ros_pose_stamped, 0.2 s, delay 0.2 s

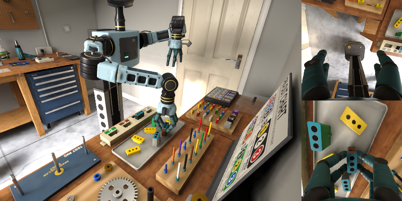R 522 -298 44, 0 -1 -100, 99 12 0, 16, tips 19 -16 130, 19 17 131, -19 17 131, -19 -16 131. L 408 68 261, 0 0 -100, 0 -100 0, 112, tips 19 66 131, 19 -66 131, -19 -66 131, -19 66 131. Base. Camera 738 -850 482, -42 78 -46, 88 48 2
right_pose: {position: {x: 0.5223, y: -0.2979, z: 0.0442}, orientation: {x: 0.662, y: 0.750, z: -0.002, w: 0.003}}
right_gripper: {position: 0.0163}
right_thumb: {thumb_x: 0.0186, thumb_y: -0.0160, thumb_z: 0.1302}
right_index: {index_x: 0.0186, index_y: 0.0165, index_z: 0.1308}
right_middle: {middle_x: -0.0186, middle_y: 0.0169, middle_z: 0.1308}
right_ring: {ring_x: -0.0186, ring_y: -0.0157, ring_z: 0.1309}
left_pose: {position: {x: 0.4078, y: 0.0684, z: 0.2614}, orientation: {x: -1.000, y: 0.000, z: 0.001, w: 0.001}}
left_gripper: {position: 0.1117}
left_thumb: {thumb_x: 0.0185, thumb_y: 0.0661, thumb_z: 0.1310}
left_index: {index_x: 0.0186, index_y: -0.0661, index_z: 0.1310}
left_middle: {middle_x: -0.0186, middle_y: -0.0661, middle_z: 0.1310}
left_ring: {ring_x: -0.0186, ring_y: 0.0661, ring_z: 0.1310}
base: {forward: 0.0000, left: 0.0000, turn_left: 0.000}

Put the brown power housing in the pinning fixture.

right_pose: {position: {x: 0.4700, y: -0.3137, z: 0.1085}, orientation: {x: 0.694, y: 0.720, z: -0.002, w: 0.003}}
right_gripper: {position: 0.0017}
right_thumb: {thumb_x: 0.0186, thumb_y: -0.0051, thumb_z: 0.1262}
right_index: {index_x: 0.0186, index_y: -0.0029, index_z: 0.1222}
right_middle: {middle_x: -0.0186, middle_y: -0.0007, middle_z: 0.1238}
right_ring: {ring_x: -0.0186, ring_y: 0.0027, ring_z: 0.1231}
left_pose: {position: {x: 0.4077, y: 0.0685, z: 0.2615}, orientation: {x: -1.000, y: 0.000, z: 0.001, w: 0.001}}
